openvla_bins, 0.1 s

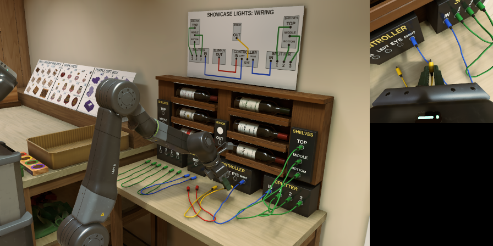R 164 245 1259, 48 78 41, 37 25 -90, 12. Base. Camera 1414, 1 -97 -26

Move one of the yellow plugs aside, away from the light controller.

129 138 117 128 142 132 0 128 128 128
